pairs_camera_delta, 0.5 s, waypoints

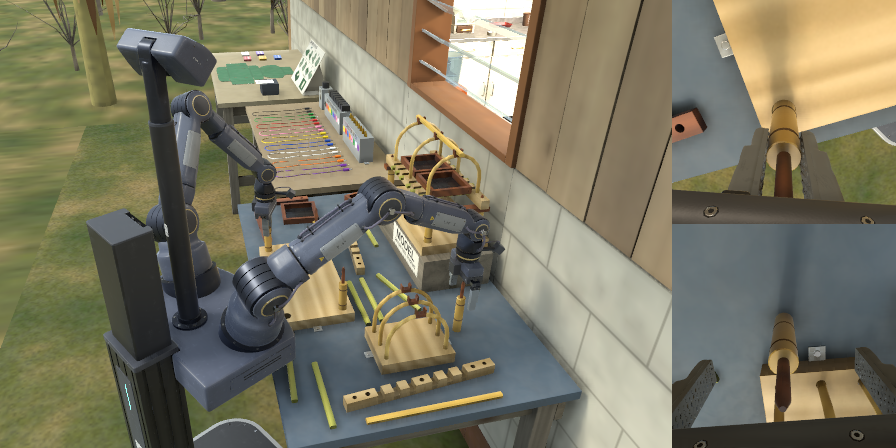R 357 196 1596, -1 87 50, 24 49 -84, 110. L -234 22 1930, 0 87 50, -15 49 -86, 24. Base. Camera 1093, 1 -87 -50

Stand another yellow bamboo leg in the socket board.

R: position x=+0 y=+15 z=+9 rotation rx=-0.2 ry=+0.2 rz=-0.3 grip=-40 | L: position x=+0 y=+1 z=+1 grip=+14 | base forward=+0 left=+0 turn_left=+0.0
